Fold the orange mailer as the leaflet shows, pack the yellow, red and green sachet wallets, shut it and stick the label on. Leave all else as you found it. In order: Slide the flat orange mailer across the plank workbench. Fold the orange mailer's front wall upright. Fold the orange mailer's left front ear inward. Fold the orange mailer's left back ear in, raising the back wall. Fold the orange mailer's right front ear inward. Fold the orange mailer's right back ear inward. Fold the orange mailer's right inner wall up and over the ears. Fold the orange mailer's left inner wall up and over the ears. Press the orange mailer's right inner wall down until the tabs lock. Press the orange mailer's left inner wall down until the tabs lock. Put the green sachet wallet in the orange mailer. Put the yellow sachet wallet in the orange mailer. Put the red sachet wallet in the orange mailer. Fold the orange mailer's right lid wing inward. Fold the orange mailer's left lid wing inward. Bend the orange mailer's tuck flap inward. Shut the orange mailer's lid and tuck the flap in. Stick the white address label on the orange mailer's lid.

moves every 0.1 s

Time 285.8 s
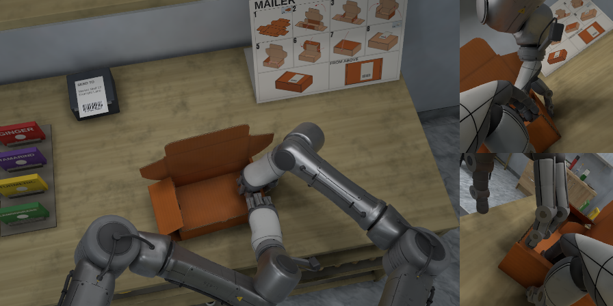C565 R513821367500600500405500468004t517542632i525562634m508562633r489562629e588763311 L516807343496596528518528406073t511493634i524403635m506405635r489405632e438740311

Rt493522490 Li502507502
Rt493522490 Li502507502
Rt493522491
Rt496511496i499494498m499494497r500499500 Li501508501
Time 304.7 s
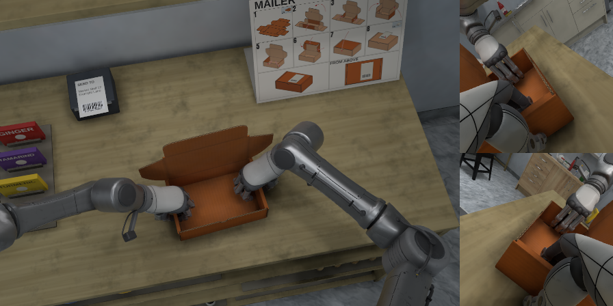C565 R512821368499600500405500467028t515529634i525573635m506573635r489573631e588763311 L460820351500600500404500472005t517458632i525437634m506436633r489435631e379722303

R500504498t500499500i500507501m500501500r500501500 Lt497485494i499509497r500502500
R500497498t499495500i500511501m500504500r500505500 L501501499t497483494i499510497m500504500
R500487498t499492500i500516500m500508500r500508500 L500502499t497482493i498511497m500505499r500503500
R499473499t498490500i500514500m500510501r500510500 L500503499t497480492i498511496m500505498r500505498
R499463498t498489499i500507499m500511500r500511500 L500504499t497479491i498513495m500506497
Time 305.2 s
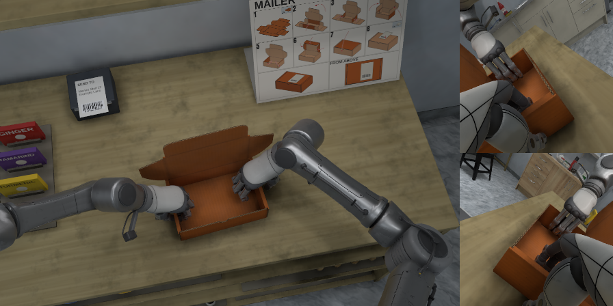C565 R512816367500600500405500467047t514521634i525588636m506581635r489581631e590761311 L460820351500600500404500472004t517458632i525438634m506437634r489437632e379722303

R497457496500503501500t498489500i500504500m500511500r500511500 L500505499t497477490r500505498
R494455494500507501500t498489500i500505500m500510500r500511500 Lt497476490i498513495m500506498r500504499
R493466491500512502500m500507500 Lt497475489
R492480488500517503500e515497490 Lt497475489
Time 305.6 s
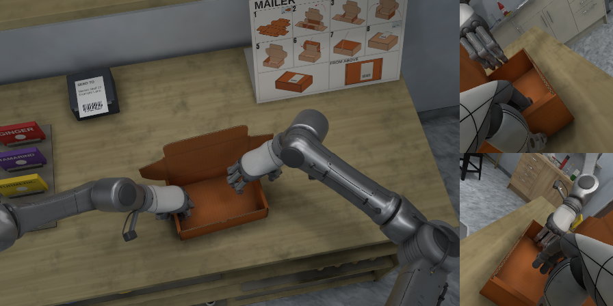C565 R511800366499600501403500474067t512509634i525593636m506593635r489593631e595755311 L460820351500600500404500472004t517458632i525438634m507437633r489437631e379723303

R491490486500519504500 Lt496475489m499506497r500505498
R491493486500519504500 Lt496475489
R491494486501519504500 Lt496475489m500507497
R491494486501519504500 Lt495475489
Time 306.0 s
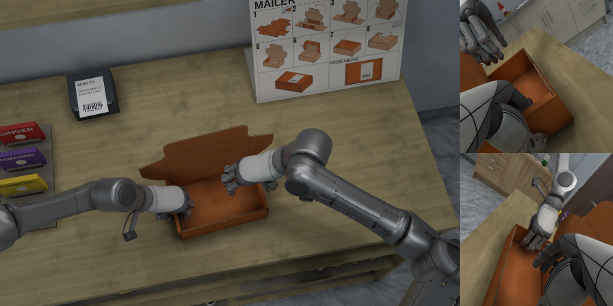C565 R507796360494600503400494505071t511507634i525595636m506595635r489595631e601757305 L460820351500600500404500472004t517458632i525438634m506438633r489438631e379723303

R491494485501519504500 Lt495475489
R491494485501519504500 Lt495475489
R491493486501519504500 Lt494475489
R491493486501519504500 Lt494476489
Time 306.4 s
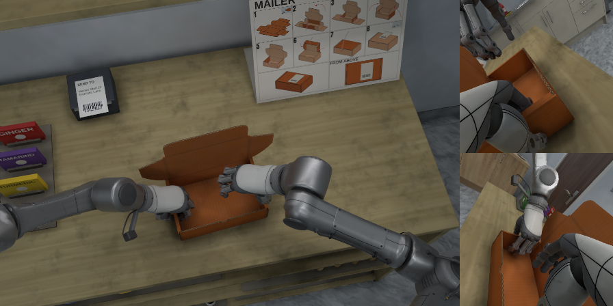C565 R503793355491599506405489529071t511507634i525595636m506595635r489595631e603764297 L460820351500600500404500472004t517458632i525438634m507438633r489438631e379723303

R489495485501519504500 Lt494476489
R488496485501519503500 Lt494476489
R484497484501519503500 Lt493476489
R481499482501519502500 Lt493476489
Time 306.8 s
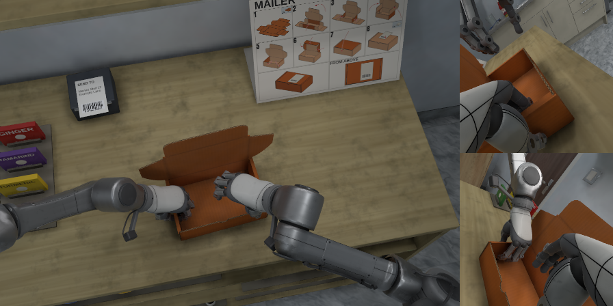C565 R498791348487599511419483557071t511507634i525595636m506595635r489595631e598775291 L460820351500600500404500472004t517458632i525438634m507438633r489438631e379723303

R476504480501519502500 Lt493476489i498512495m499507496
R470506479501519501500 Lt492476489
R466509477501519501500 Lt492476490i498512496
R463510476502519500500 Lt492476490
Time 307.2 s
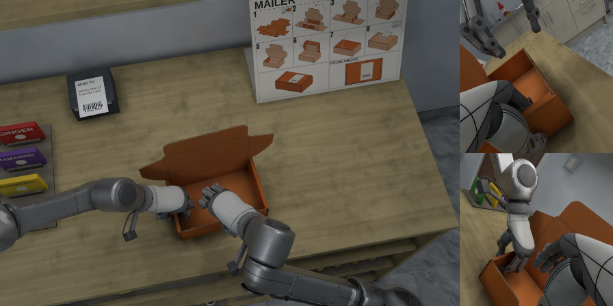C565 R487793340487598515439480577071t511507634i525595636m506595635r489595631e580791286 L460820351500600500404500472004t517458632i524438634m506438633r489438631e379723303

R462512476502519500500 Lt491476490
R462512476502519500500 Lt491476489
R471517483501514500500 Lt491476489
R482523492501507499500 Lt491476489r500505498
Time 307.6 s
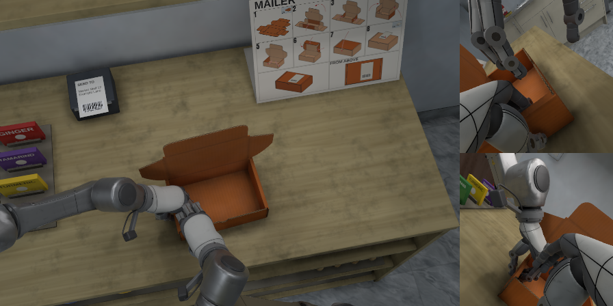C565 R472798332491597521462477590071t511507634i525595636m506595635r489595631e558802278 L460820351500600500404500472004t517458632i524438634m506438633r489438631e379723303

R492520499501503499500 Lt491477489m500508496
Lt491477489
Lt491477489
Lt491476490i499511496
Lt491477490
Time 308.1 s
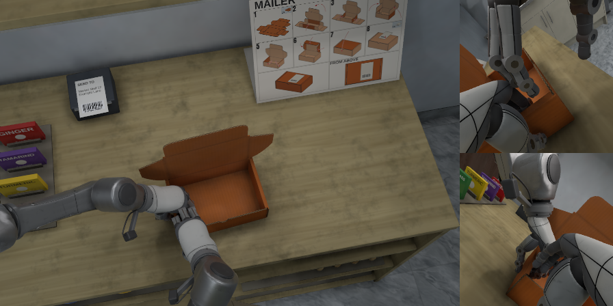C565 R470803331492597522464477590071t511507634i525595636m506595635r489595631e556803276 L460820351500600500404500472004t517458632i525438634m507438633r489438631e379723303

Lt491477490
Lt491476490
R501499499 Lt491476490i498510496
Lt491476490
Lt491476490
Lt491476490
Lt491477489
R501501499 Lt491477489m499508496
R501506499 Lt491477490
R501509499 Lt491477490r500506497
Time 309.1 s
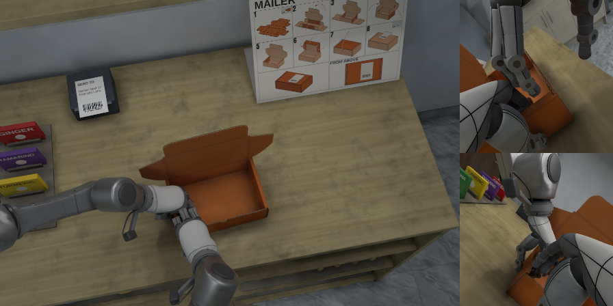C565 R471804331492597522464477590071t511507634i525595636m506595635r489595631e557804275 L460820351500600500404500472004t517458632i525438634m506438633r489438631e379723303

R501508500 Lt491477490
R501506500 Lt491477490
R500506500 Lt491477490m500509496r500505498
R500508500499500500500 Lt491477490
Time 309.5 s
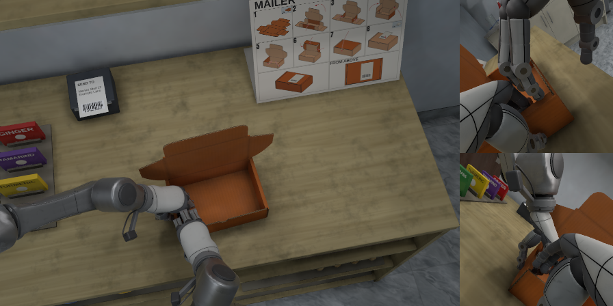C565 R471806331491597523464476590072t511507634i525595635m506595635r489595631e558804274 L460820351500600500404500472004t517458632i525438634m506438633r489438631e379723303

R500509500 Lt491477490
R500511500i500499500 Lt491477490
R500513501 Lt491477490
R500514501 Lt491477490m499509495
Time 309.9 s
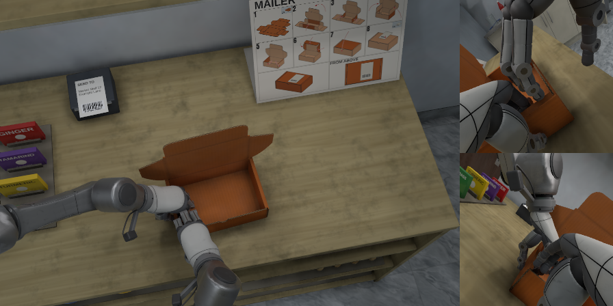C565 R471807331490597524464474590072t511507634i524596635m506595635r489595631e559804272 L460820351500600500404500472004t517458632i525438634m507438633r489438631e379723303

R500516501i501498501 Lt491477490
R500516502i501497501 Lt491477490
Lt491477490
R501515502i501496502 L500503499t491477490
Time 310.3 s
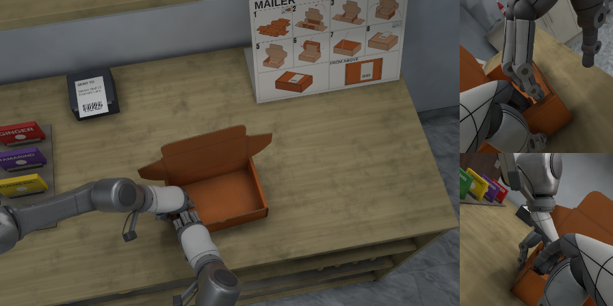C565 R471807331489596526464472589073t511507634i524597634m506595635r489595631e560804271 L460820351500600500404500472004t517458632i525438634m506438633r489438631e379724303

Ri501496502 Lt491477490
R500515502i501495502 Lt491477490
Lt491477490
Lt491477490m500510494r500506497
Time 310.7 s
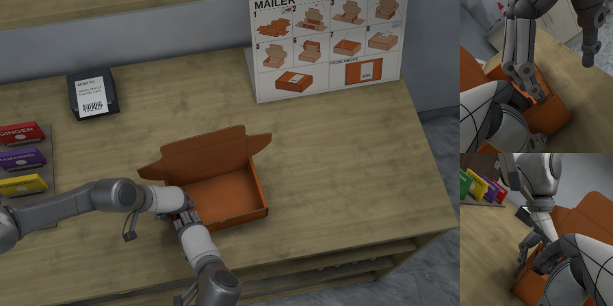C565 R471807331488596526464471589072t511507634i525596635m506595635r489595631e561804271 L460820351500600500404500472004t517458632i525438634m506438633r489438631e379724303

Ri501495501 Lt495486495i499506498m500506497r500504498
Ri501494501 Lt499498500i500501500m500501500r500501500
Ri500494501 Lt500501500i500499500m499499500r500499500
hold
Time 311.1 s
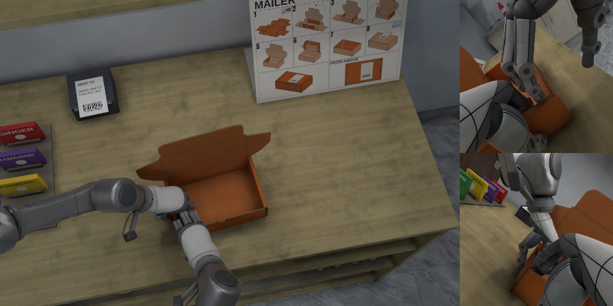C565 R471807331488596526464471589072t511507634i526596635m506595635r489595631e561804271 L460820351500600500404500472006t517460633i525438635m507437633r489437631e379724303

Ri499494501 Lt500500499i500499500m500499500r500498500
Ri499493501 Li500499500m500499500
Lt500503500i500496500m500495500r500496500
Lt498509501i500492500m500492501r500492500
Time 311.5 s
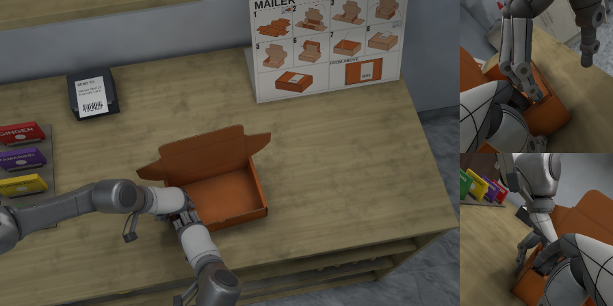C565 R470807331488596526464471589072t511507634i525596635m506595635r489595631e560804271 L460821350500600500404500472010t517461632i525435635m506435633r489435631e379724303

Lt498509502
Ri499492501 Lt499507502r500495500
Li500498501m500499501
Lm500499501
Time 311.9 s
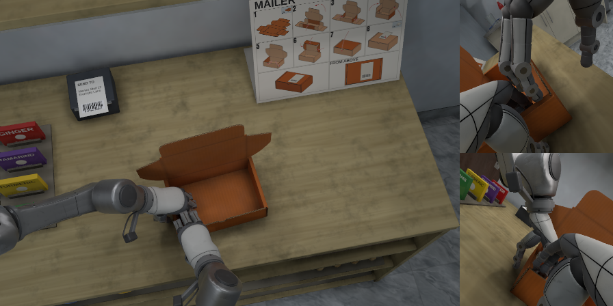C565 R470807331488596526464471589072t511507634i525596635m506595635r489595631e560804271 L460821350500600500404500472026t515471634i525428635m506428635r489427631e379724303

Lt500501500
Ri500491501 L500499501
L500498501
L501497500
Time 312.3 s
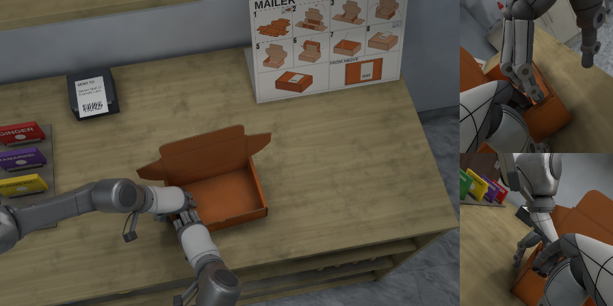C565 R470807331488596526464471589072t511507634i525596635m506595635r489595631e560804271 L460820351500600500404500472028t515471634i525427636m506427635r489427631e379724303

L501497500
Le498504498
Ri499490501
hold
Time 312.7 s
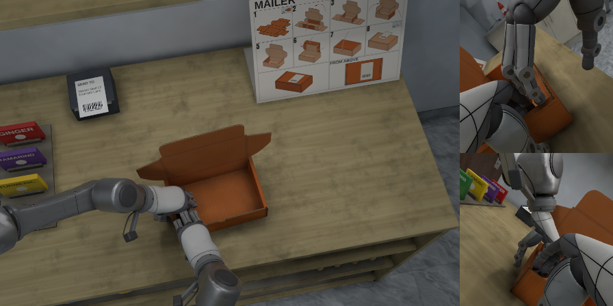C565 R470807331488596526464471589072t511507634i525596635m506595635r489595631e561804271 L460820351500600500404500472028t515471634i525427636m506427635r489427631e379724302

hold
hold
hold
Ri500490501
Ri500489501 L500501501
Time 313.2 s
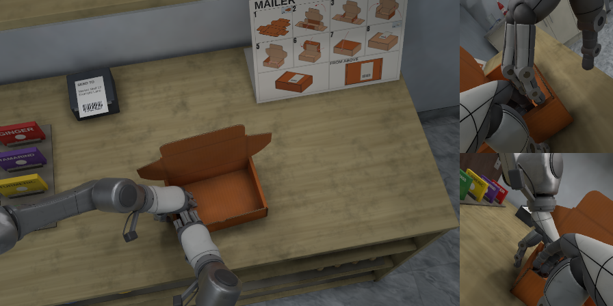C565 R470807331488596526464471589072t511507634i525596635m506595635r489595631e561804271 L461820350500600500404500472028t515471634i525427636m506427635r489427631e379724302

hold
hold
Ri499489501
hold
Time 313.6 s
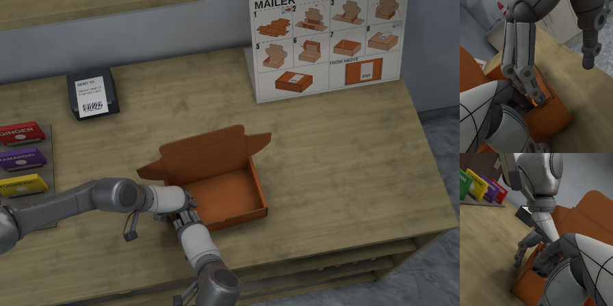C565 R470807331488596526464471589072t511507634i525595636m506595635r489595631e561804271 L461820351500600500404500472028t515471634i525427636m506427635r489427631e379724302

hold
R501513501
R501511501i499488500
R500509501
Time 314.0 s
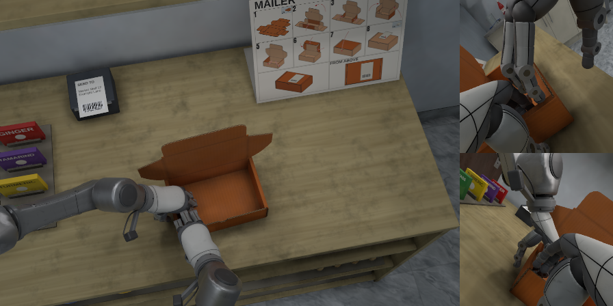C565 R471807331488596525464472589072t511507634i524595636m506595635r489595631e560804271 L461820351500600500404500472028t515471634i525427636m506427635r489427631e379724302

R500507500
R500505499i500489500
R500503499
R500501499i501490500
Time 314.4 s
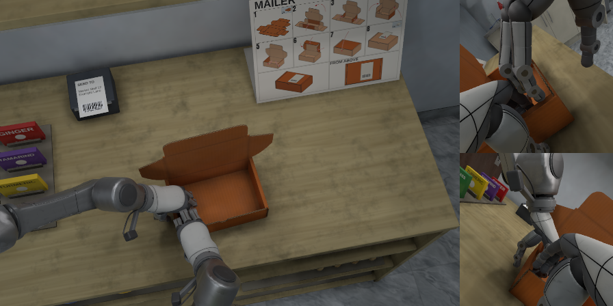C565 R471807332490597523464475590071t511507634i524593636m506595635r489595631e559804272 L460820351500600500404500472028t515471634i525427636m506427635r489427631e379724302

R500499498
R500497497
R500495497i500493500
R501492498i500498500e497498508
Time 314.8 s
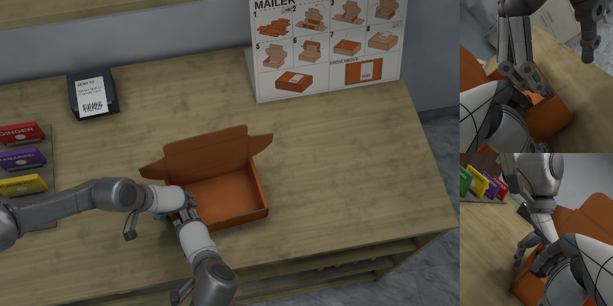C565 R471805331491597522464477590067t511507634i525585636m506595635r489595631e557804273 L460820351500600500404500472028t515471634i525427636m506427635r489427631e379724302

R502489498i500506500e498498509
R502492498i500509500
Ri500508500
hold
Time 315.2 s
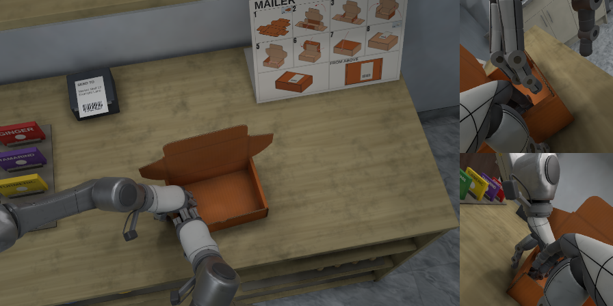C565 R471803331492597521464477590071t511507634i525594636m506595635r489595631e557804275 L460820351500600500404500472028t515471634i525427636m506427635r489427631e379724302

hold
R511488498500499500500m500499500r500499500
R522478499500497500500t501504500i500496500m500495500r500495500
R529477507499491500500t501507500i500493500m500492500r500492500
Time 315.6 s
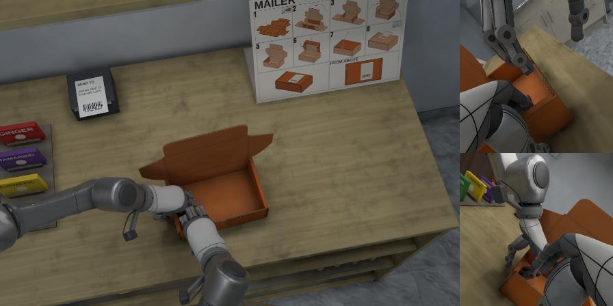C565 R477797331491597521461477589067t512509634i525592636m506592635r489592631e560803276 L460820351500600500404500472028t515471634i525427636m506427635r489427631e379724302

R530482516499486499500t502510500i500490500m500490500r500490500
R530485521498482498500t502510500i500490500m500490500r500489500
R529487523498481498500t502510500i500490500m500495500r500494500e551468522
R530487523499481499500t501504500i500494500m500495500r500495500e552463520
